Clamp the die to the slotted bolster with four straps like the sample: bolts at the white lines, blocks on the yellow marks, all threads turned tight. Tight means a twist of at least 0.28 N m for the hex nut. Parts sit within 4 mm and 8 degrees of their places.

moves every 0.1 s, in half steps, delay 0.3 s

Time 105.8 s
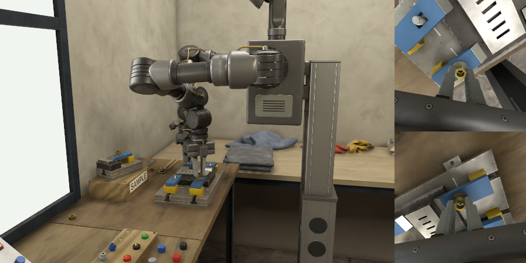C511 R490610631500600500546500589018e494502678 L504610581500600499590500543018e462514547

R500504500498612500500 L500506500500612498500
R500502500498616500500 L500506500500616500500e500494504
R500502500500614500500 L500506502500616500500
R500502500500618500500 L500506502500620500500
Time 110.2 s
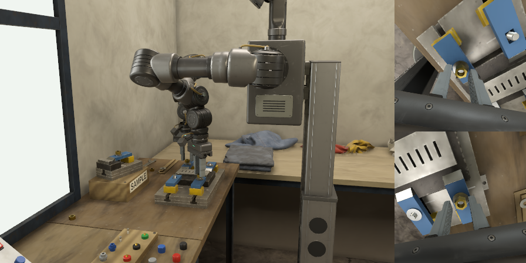C511 R490610631500600500401500513030e496511683 L504610581500600500432500573030e462508551

R500500500500382500500 L500502500500382500500
R500502500500380498500e496482492 L500502500500380498500e498502498
R500500500500380498500 L500500500500378500500
R500500500498380500500 L500500500500378500500
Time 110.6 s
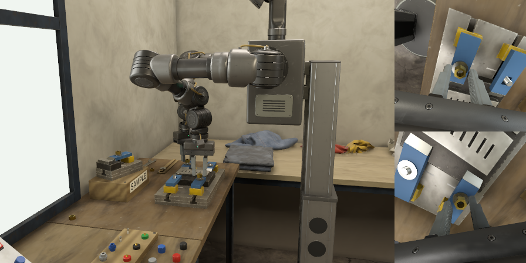C511 R491610631500600500427500431030e495507682 L504610581500600500400500494030e462509550

R500500500498380500500e498480488 L502502500500382500500
R500502500500378500500 L500500500500380500500
R500502498500380500500 L500500500500380500500
R500500500498380500500e500504504 L500502500500380500500e498502502
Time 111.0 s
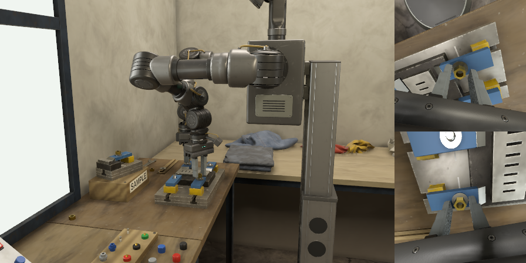C511 R490610631500600500509500400030e495503679 L504610581500600500443500418030e462510549

R500500502500378500500 L500502500500380500500
R500502502500380500500 L502500502500380500500
R500500500500380500500e500502502 L502500500500380500500
R500500498500380498500 L500500498500378500500
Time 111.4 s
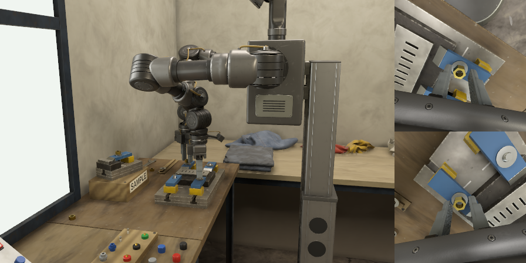C511 R490610631500600500584500445030e494502678 L503611581500600500529500404030e462511549

R500502500500382498500e500500500 L500502500500382500500e500506500
R500500500500396500500e502512510 L500502500500396500500
R500500500498418500470 L500500500500418500470
R500500500498452500500 L500498502500450500500
